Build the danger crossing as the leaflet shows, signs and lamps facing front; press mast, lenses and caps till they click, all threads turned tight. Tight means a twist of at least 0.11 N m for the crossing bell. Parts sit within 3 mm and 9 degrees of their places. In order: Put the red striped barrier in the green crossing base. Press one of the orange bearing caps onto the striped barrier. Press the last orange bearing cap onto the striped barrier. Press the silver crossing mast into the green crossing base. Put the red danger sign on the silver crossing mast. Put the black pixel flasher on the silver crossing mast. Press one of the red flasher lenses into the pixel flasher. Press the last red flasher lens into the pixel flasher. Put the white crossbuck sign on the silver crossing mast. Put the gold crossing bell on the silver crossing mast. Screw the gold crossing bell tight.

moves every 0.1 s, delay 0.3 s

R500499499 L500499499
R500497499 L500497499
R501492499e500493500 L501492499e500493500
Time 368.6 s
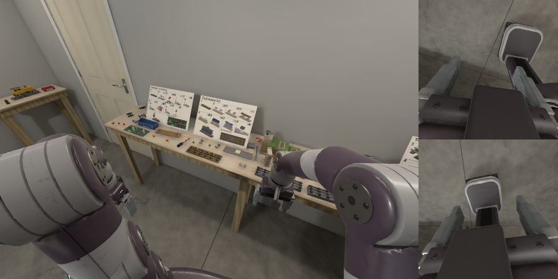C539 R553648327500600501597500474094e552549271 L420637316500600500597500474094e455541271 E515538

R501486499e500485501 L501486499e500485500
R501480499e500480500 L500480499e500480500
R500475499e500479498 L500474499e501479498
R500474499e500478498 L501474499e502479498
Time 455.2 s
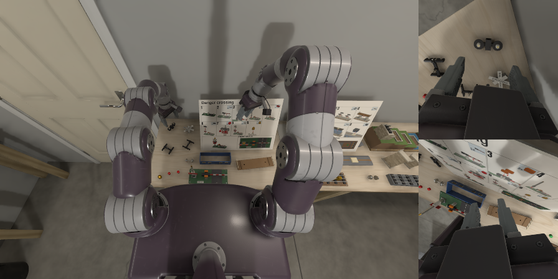C561 R535654363476597500583520552033e547553309 L436700387503600497557500582079e442602332 E500560

L500507499
L501501499501500500500
hold
hold
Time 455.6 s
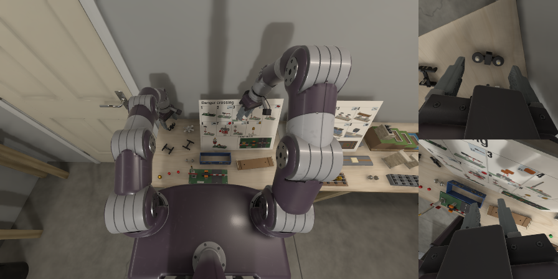C561 R535654362476597500583520552033e547553309 L434707388503600498553500585079e441609333 E500560

hold
L500505498
L499510498
L499514498500499500500
L500514499
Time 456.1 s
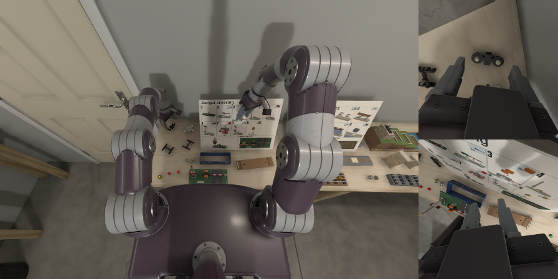C561 R535654363476597500583521552033e547553309 L435707388503600498552500585079e442610333 E500560

L500512499
L500509499
hold
hold
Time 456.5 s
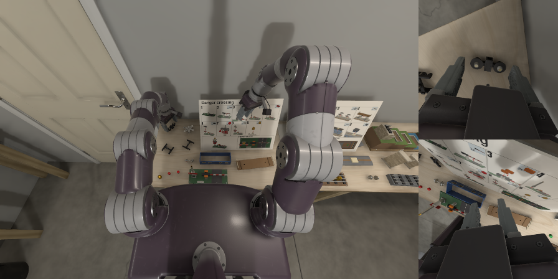C561 R535654363476597500583520552033e547553309 L434714387503600498552500586079e441616333 E500560

hold
hold
L500499499500500499460
L500500499500500499460
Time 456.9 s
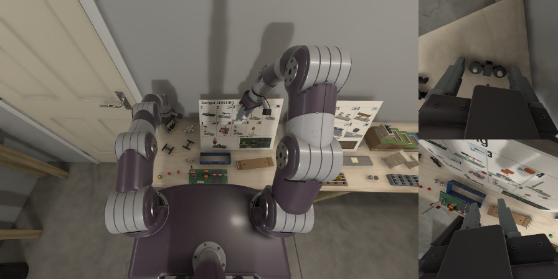C561 R535654363476597500583520552033e547553309 L434715387503600498552500586079e441617333 E500560

L500499498500500500460
L500500498500500500490
L501500499500500500490
L501499499500500500490
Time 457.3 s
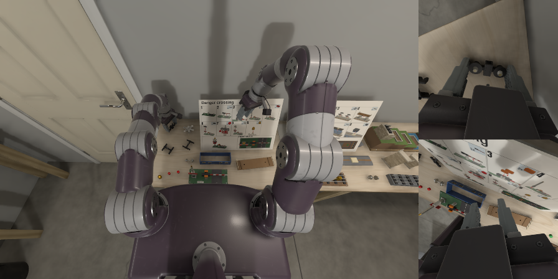C561 R535654363476597500583520552033e547553309 L434715387503600498552500586063e441617333 E500560

hold
hold
hold
hold
L500491498
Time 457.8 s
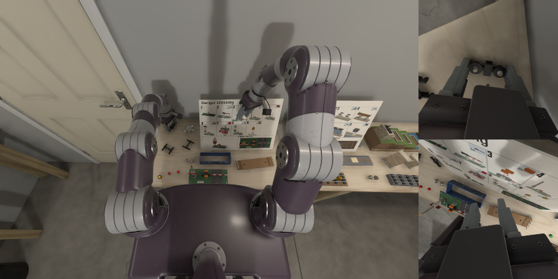C561 R535654363476597500583521552033e547553309 L435715387503600498552500586063e441617333 E500560

L501483498502501500500
L504480498507504499500
L507481496511507497500
L508483495514509497500
L508486495515509498500
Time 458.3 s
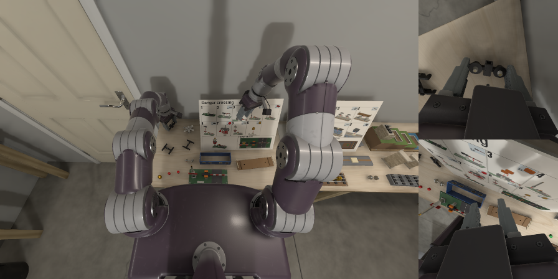C561 R535654362476597500583521552033e547553309 L435710387504600503554495584063e441609332 E500560

L507488496515509501500
L506488496515508504500
L505488495514507508500
L504489495513506511500
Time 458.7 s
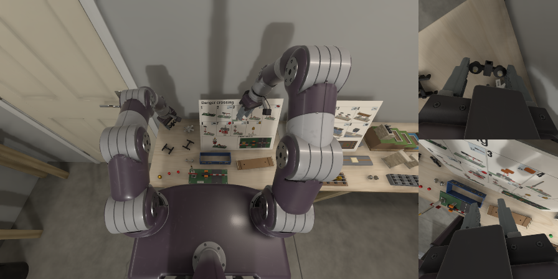C561 R535654363476597500583521552033e547553309 L439704386507597524564477573063e442596327 E500560

L505489495513505511500
L506488495513506509500
Re499501501 L505488495514507507500e508492493
L506488495514508506500e505495494
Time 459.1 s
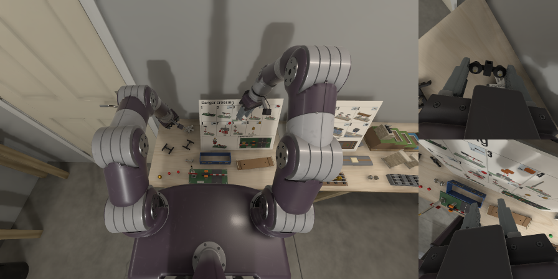C561 R535654363476597500583521552033e547553309 L441700385496590543575474561063e447588323 E500560

L507487496514509504500e503497493
L508487495514510503500e501499492
L509488495515510503500e501501493
L508487495515509504500e501503495
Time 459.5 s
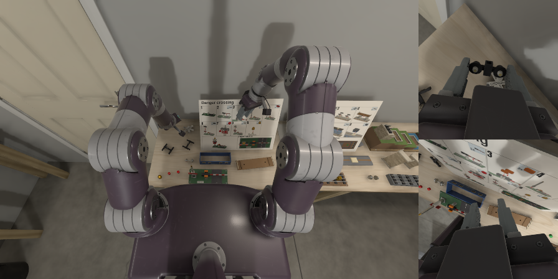C561 R535654363476597500583521552033e547554309 L443695383494579561584471546063e449585320 E500560

L508487495515508506500e502504495
Re500501500 L508487495515507506500e503507494
L507488494515507507500
L506486494515506508500
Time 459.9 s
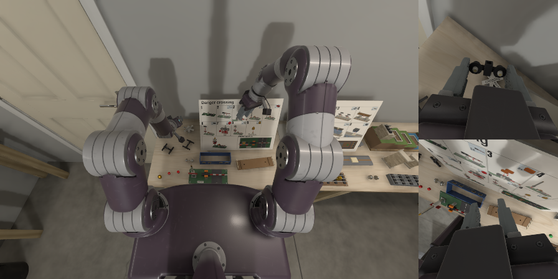C561 R535654363476597500583521552033e547554309 L447689381498564577591469528063e450586317 E500560

L507487494515506508500
L507487495515505508500
L506487495515504509500
L506486494515503509500
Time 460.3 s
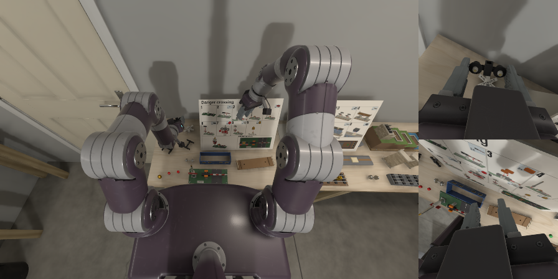C561 R535653363476597500583521552033e547553309 L450683379500546589596476513063e451589315 E500560

L507486493515503509500
L506487493516502509500
L506488494515502509500
L506488494513501508500
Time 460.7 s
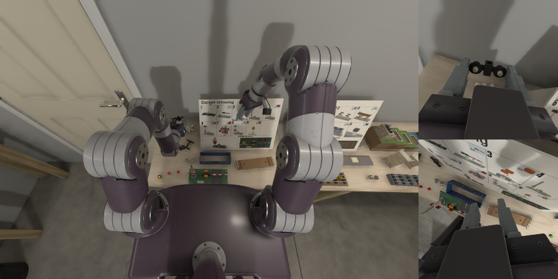C561 R534653363476597500583521552033e547553309 L454677376500526597599488503063e454594314 E500560

L504490495511500506500
L503492496509500505500
hold
hold
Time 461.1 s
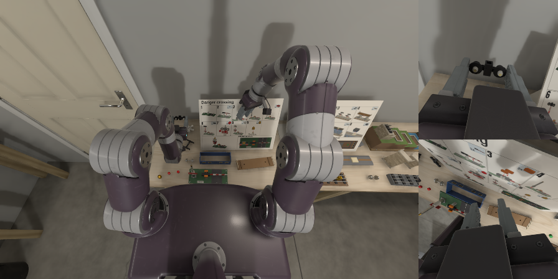C561 R534653363476597500583521552033e547553309 L456672374500508600600499500063e457600313 E500560

hold
hold
L500499499501500500500
B493501500
B482504500
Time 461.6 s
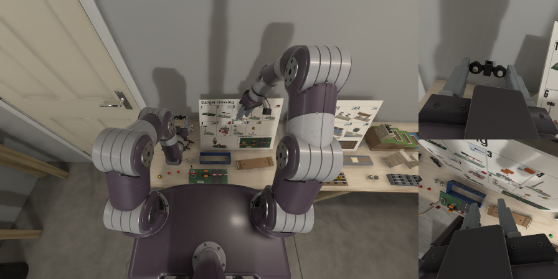C561 R534653363476597500583521552033e547553309 L457672374500504600600502500063e457601313 E500560

B470507500
B458509501
B449510501
B442511501
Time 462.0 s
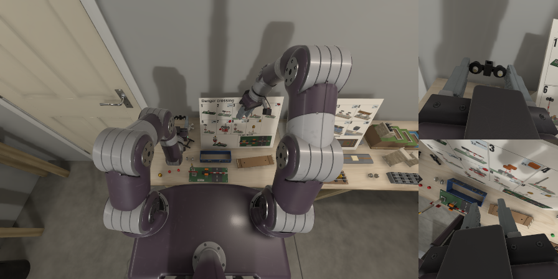C561 R534654361476597500583521552033e546553306 L456672372500503600600502500063e457601310 E500560

B439513500
B438513500
B439512501
B445511501
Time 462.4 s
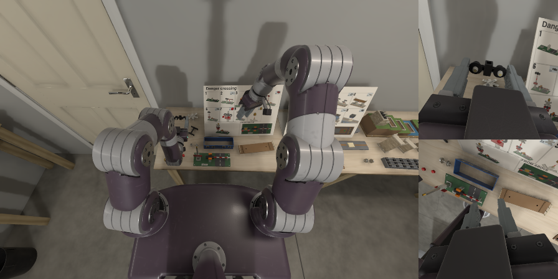C561 R534653363476597500583521552033e547553309 L457671374500503600600502500063e457602313 E500560

B452510501
B461508500
B473506500
B487503500
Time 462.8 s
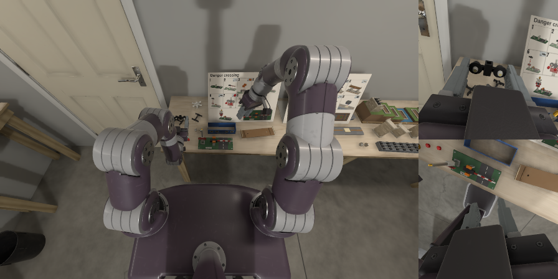C561 R535653364476597501583520552033e547554311 L457671375500503600600502500063e458602315 E500560

hold
hold
hold
hold
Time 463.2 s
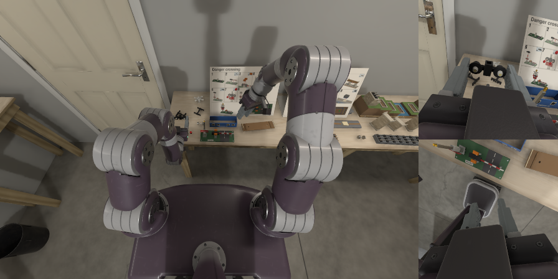C561 R535653364476597501583520552033e547554311 L457671375500503600600502500063e458602315 E500560

hold
R500505500 L508496496
R500515508 L518496497
R501525514 L530494498
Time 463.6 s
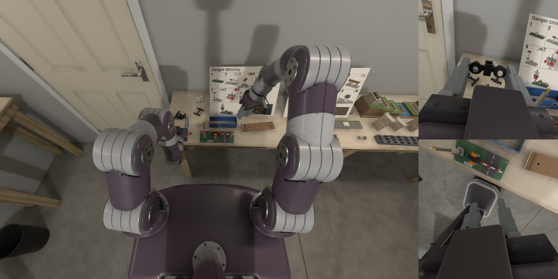C561 R534653363476597500583521552033e547553309 L457671374500503600600502500063e457602313 E500560

R502531517 L539492496
R502531516 L544491494
R501527514 L544491493501501500500
R500520510 L538496494
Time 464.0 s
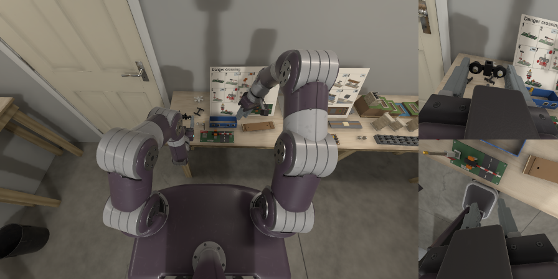C561 R535663368476597500583521552033e547561317 L468669373500503600600502500063e469599310 E500560

R500514507 L529502495
R499507504 L517508497
R499502500501501500500 L505510499
R499499499 L500507499
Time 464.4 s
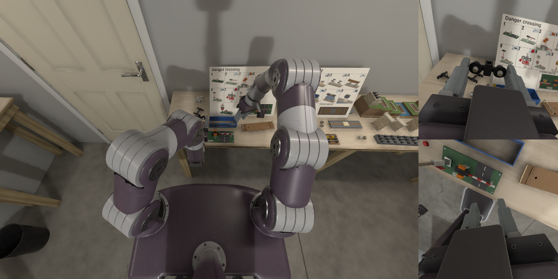C561 R535673374476597500583521552033e547570323 L485668371500502600600502500063e481599305 E500560

hold
hold
hold
L501501500499499500500
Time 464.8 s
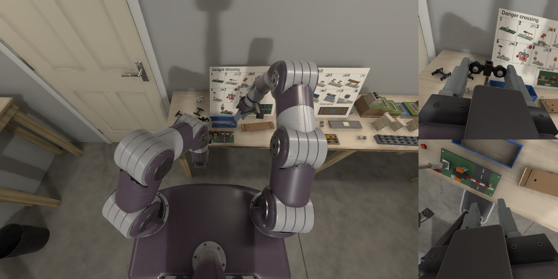C561 R535674374476597501583521552033e547570323 L486671371501502600600502499063e483602305 E500560

L502503501
L501504501
L500505500
L499505499
L499504499
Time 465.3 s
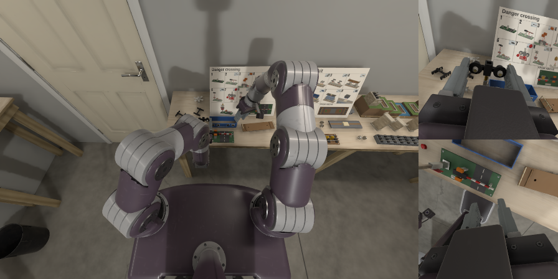C561 R535674374476597501583521552033e547570323 L487672372500503600600502500063e484603305 E500560

L499503499
hold
hold
hold
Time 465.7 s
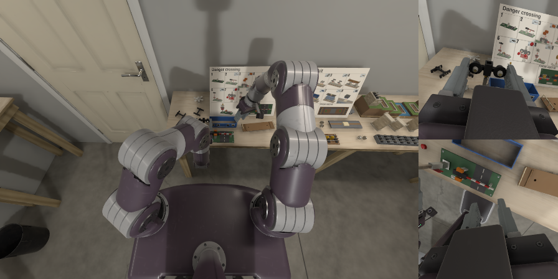C561 R535674374476597501583521552033e547570323 L487675372500503600600502500063e484605306 E500560

hold
L499503498
L499509499
L499518499
L499525499
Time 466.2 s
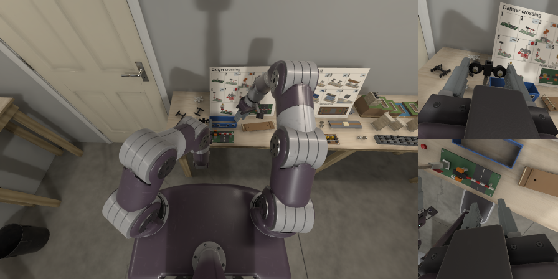C561 R535674374476597501583521552033e547570323 L487675372500503600600502500063e484606306 E500560

L499530499
L498530499
L498523499
L498515499
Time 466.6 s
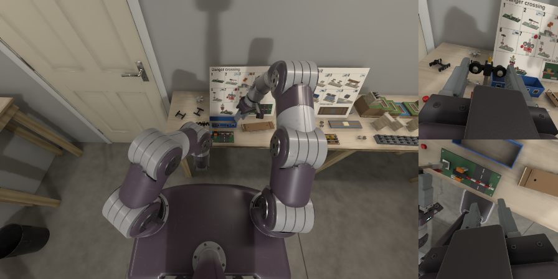C561 R535674374476597501583520552033e547570323 L487686372499503600600502501063e484616307 E500560

L498507499
L498502499
hold
hold
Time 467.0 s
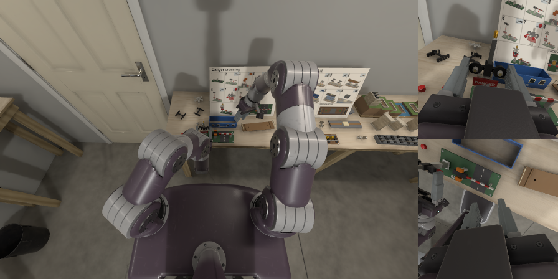C561 R535674374476597501583521552033e547570323 L487693372500503600600502500063e484623307 E500560

L498500499500499500513
hold
hold
hold
hold
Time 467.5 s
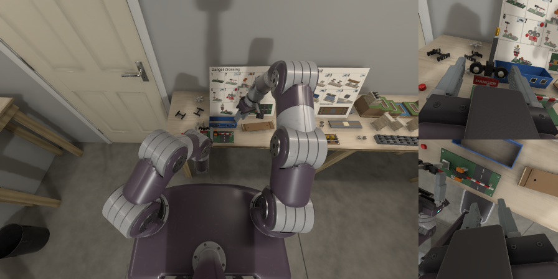C561 R535674374476597501583521552033e547570323 L487693372499503600600502501076e484623307 E500560

hold
L499498491499500500500
L497497484497500501500
L494496485493501501500
L491494491488502501500
L488493496485503502500
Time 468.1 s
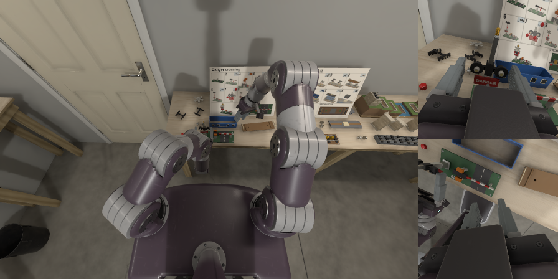C561 R535674374476597501583521552033e547570323 L486693369499504600600502501076e485621305 E500560

L487493498483503502500
L487494498482503501500
L487493498483503501495
L487493499483502500500
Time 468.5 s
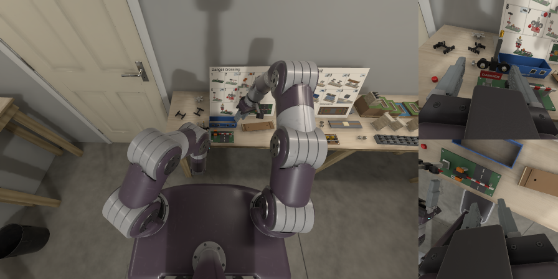C561 R535674374476597501583521552033e547570323 L483691366502523597600504497076e480607308 E500560

L488494499482502500493
L488496499482502500500
L487496499482501501493
L487497500482500501500
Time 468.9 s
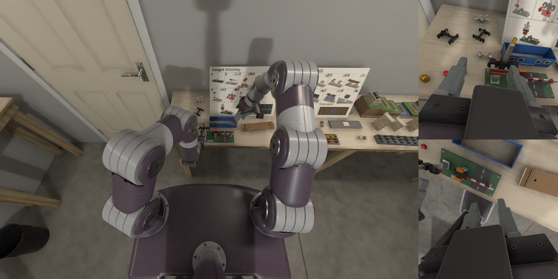C561 R535674374476597501583521552033e547570323 L478688366506547588600502492065e472591309 E500560

L488499501482499501494
L487500502483498501500
L487501502483498502495
L487503503483497504500
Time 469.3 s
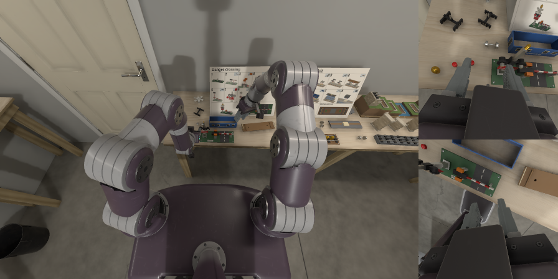C561 R535674374476597501583521552033e547570323 L473688366507568573600500490052e465579310 E500560

L487504504483497504495
L488505504482498502500
L490507504482499499497
L491508506483500496500
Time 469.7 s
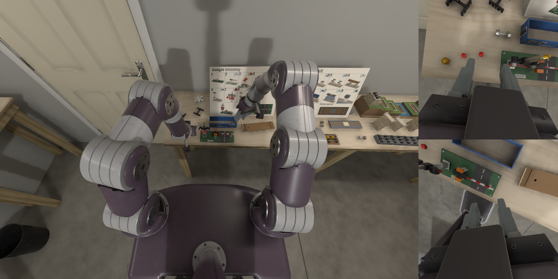C561 R535674374476597501583520552033e547570323 L467689367502584554600501494042e462575313 E500560

Re500501500 L492509506483500495500e487508525
L491510506483500495500
L490511506483500497496
L489511507483499501500
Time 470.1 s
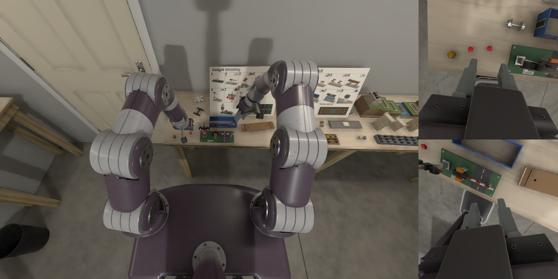C561 R535674374476597501583520552033e547570323 L463692370505595530600496495038e457576321 E500560

L488512508484499506500
L488517507486499507500
L490521505488499506500
L494520502493500504500
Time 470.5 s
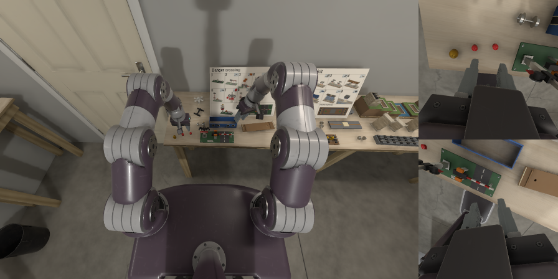C561 R535674374476597501583520552033e548571323 L459698373507600504600493497034e454587329 E500560

L498515500498500502500
L500507499500500501500
L500501499
hold
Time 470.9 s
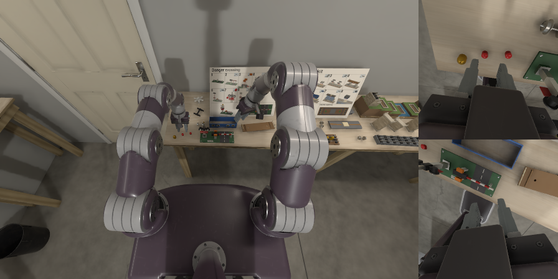C561 R535674374476597501583520551033e548571322 L455707375500599489600500498034e454600333 E500560

hold
hold
L497505498
L495510497
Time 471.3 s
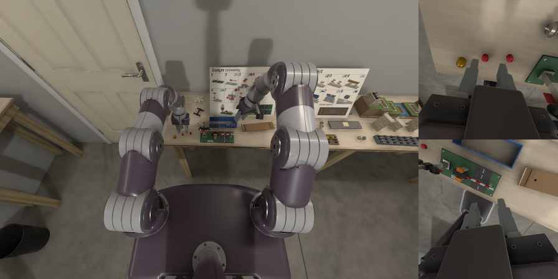C561 R535674374476597501583521552033e547571323 L455708375500599489600500498034e454601333 E500560

L496513497
L498513498
L499512499501500500500
L499510499
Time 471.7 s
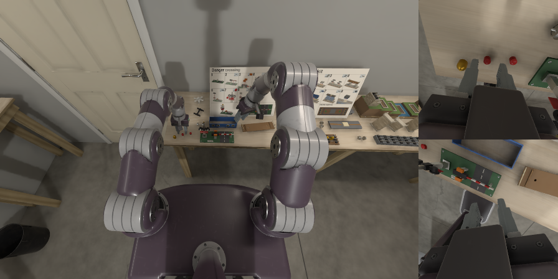C561 R535674374476597501583520552033e548571323 L454712374500599489600500498034e454604333 E500560

L500505499
hold
L500499499
L500499499500500500465
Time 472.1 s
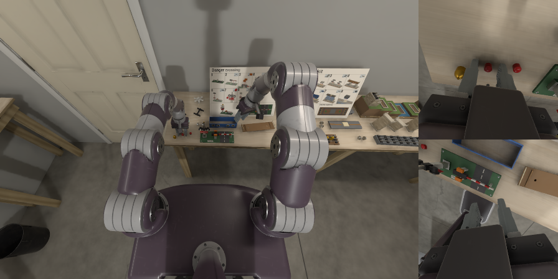C561 R535674374476597501583521552033e548571322 L453716374500599490600500498034e453607334 E500560

hold
hold
hold
hold
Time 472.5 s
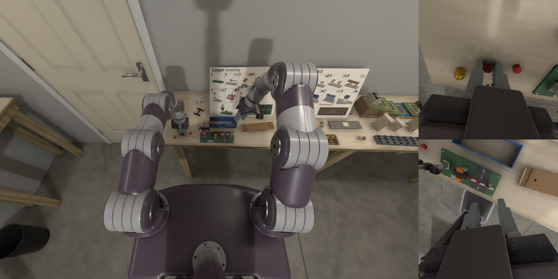C561 R535674374476597501583521552033e548571323 L453716374500599490600500498013e454608334 E500560

hold
R493501501499503499500 L500490498501500499500
R485503505498506498500 L501482498503500498500
R474506508498509496500 L505483496507500496500
R466508510498513494500 L508488494512500494500
R461510510498515493500 L509492493516501495500
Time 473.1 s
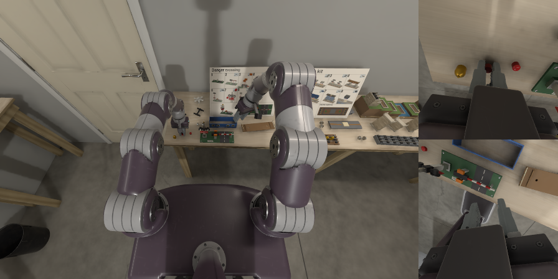C561 R532675375477597500586520547033e545572323 L453713374501600492600499498013e453603333 E500560

R458511509498515492500 L508494493517501497500
R456512507498515492500 L507495493517500502500
R454512505499515492500 L505495493517499506500
R454512503500515493500 L506495493517499506500
